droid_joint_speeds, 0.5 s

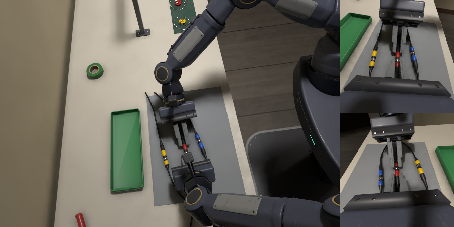R joints 0 66 -1 70 42 58 58, 569 7 16, -9 81 -59, 99 10 0, 12. L joints 11 57 8 83 34 44 63, 563 59 15, 8 -75 -65, -99 -11 0, 11. Torso joints 528. Camera 576 309 795, 3 -46 -89, -99 10 -9

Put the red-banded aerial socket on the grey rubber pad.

[0.00, 0.00, 0.00, 0.00, 0.00, 0.00, 0.00, 0.75, 0.00, 0.00, 0.00, 0.00, 0.00, 0.00, 0.00, 0.74, 0.000]
